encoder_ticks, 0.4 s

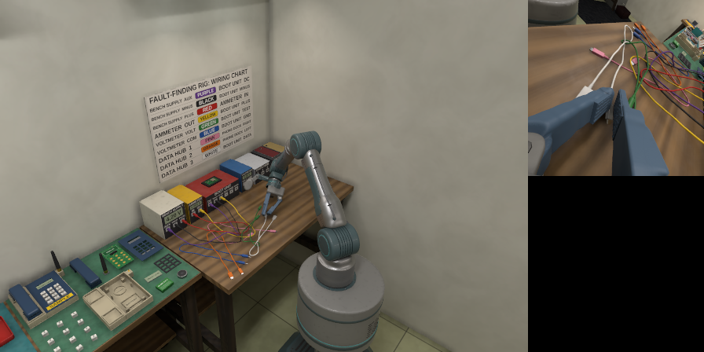R joints 29 42 96 32 89 9, 473 -97 24, -27 77 -58, 85 48 24, 6. Torso joints 23. Base. Camera -455 1008 1087, 56 -66 -51, -77 -64 -1
2382,2530,3136,2416,3056,2152,6,23,0,0,2048

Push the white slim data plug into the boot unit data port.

2386,2520,3143,2420,3060,2158,10,23,0,0,2048
